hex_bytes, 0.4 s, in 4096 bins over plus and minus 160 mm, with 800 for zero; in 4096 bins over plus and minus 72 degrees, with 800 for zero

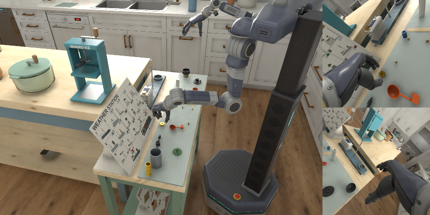R 197 587 1578, -17 99 -3, -97 -17 -19, 96, tips 15 -12 123, 21 106 124, 4 106 125, -13 107 122, -28 104 102. L -12 845 1010, 0 100 0, 71 0 -71, 36, tips 15 -21 124, 24 -72 126, 6 -73 125, -10 -40 66, -21 -40 59. Base. Camera 1705, -1 61 80, 100 2 0

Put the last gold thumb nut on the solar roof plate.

8008008008008008000008008008008008008008008008008008008008008008007F17F2934800800800A00800800800800800800800800800800800800800800800800800800
